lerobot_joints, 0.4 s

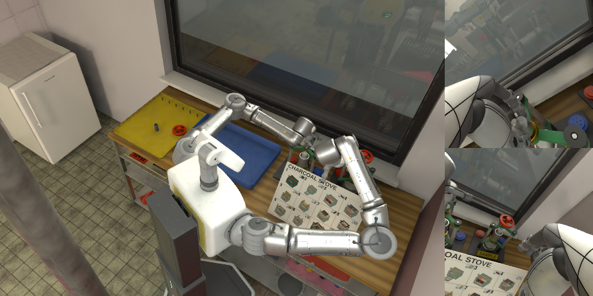R joints 81 65 -39 116 -104 102 -117, 533 -178 1254, 0 0 -100, 100 0 0, 104, tips 9 -10 133, 25 112 135, 6 113 135, -11 113 131. L joints 78 42 -76 101 49 -92 102, 726 116 1052, 0 1 -100, -90 -44 0, 23, tips 16 -33 134, 26 -73 135, 7 -72 135, -11 -44 68. Torso joints 772. Base. Camera -354 -675 2407, 39 55 -74, 82 -58 -1
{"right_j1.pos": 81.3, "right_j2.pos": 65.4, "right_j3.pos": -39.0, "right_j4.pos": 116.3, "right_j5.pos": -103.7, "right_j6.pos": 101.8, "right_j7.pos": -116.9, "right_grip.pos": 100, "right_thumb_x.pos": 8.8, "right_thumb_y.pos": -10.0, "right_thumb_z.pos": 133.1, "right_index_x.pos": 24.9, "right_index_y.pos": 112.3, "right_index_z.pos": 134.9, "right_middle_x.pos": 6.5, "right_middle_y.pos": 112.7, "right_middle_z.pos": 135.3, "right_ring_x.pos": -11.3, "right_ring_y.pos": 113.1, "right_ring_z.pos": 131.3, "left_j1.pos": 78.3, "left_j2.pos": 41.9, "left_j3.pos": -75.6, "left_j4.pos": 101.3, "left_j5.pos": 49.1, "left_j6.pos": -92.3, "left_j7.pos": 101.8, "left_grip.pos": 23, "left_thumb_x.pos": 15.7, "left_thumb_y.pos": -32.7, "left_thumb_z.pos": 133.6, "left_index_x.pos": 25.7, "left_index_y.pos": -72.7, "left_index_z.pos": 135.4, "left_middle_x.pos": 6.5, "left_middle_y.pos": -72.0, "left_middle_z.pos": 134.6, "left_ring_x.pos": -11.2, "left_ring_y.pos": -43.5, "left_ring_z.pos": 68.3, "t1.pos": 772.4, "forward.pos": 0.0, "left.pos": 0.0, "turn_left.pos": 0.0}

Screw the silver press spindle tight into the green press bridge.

{"right_j1.pos": 81.7, "right_j2.pos": 65.4, "right_j3.pos": -38.9, "right_j4.pos": 116.0, "right_j5.pos": -103.5, "right_j6.pos": 102.1, "right_j7.pos": -117.1, "right_grip.pos": 100, "right_thumb_x.pos": 8.8, "right_thumb_y.pos": -9.9, "right_thumb_z.pos": 133.1, "right_index_x.pos": 24.9, "right_index_y.pos": 112.2, "right_index_z.pos": 134.9, "right_middle_x.pos": 6.5, "right_middle_y.pos": 112.7, "right_middle_z.pos": 135.4, "right_ring_x.pos": -11.4, "right_ring_y.pos": 113.0, "right_ring_z.pos": 131.4, "left_j1.pos": 77.7, "left_j2.pos": 48.1, "left_j3.pos": -76.5, "left_j4.pos": 104.7, "left_j5.pos": 49.4, "left_j6.pos": -75.5, "left_j7.pos": 81.6, "left_grip.pos": 8, "left_thumb_x.pos": 16.7, "left_thumb_y.pos": -44.6, "left_thumb_z.pos": 130.1, "left_index_x.pos": 24.7, "left_index_y.pos": -65.3, "left_index_z.pos": 133.9, "left_middle_x.pos": 6.5, "left_middle_y.pos": -66.5, "left_middle_z.pos": 133.1, "left_ring_x.pos": -11.2, "left_ring_y.pos": -44.6, "left_ring_z.pos": 63.2, "t1.pos": 769.1, "forward.pos": 0.0, "left.pos": -0.1, "turn_left.pos": 0.0}
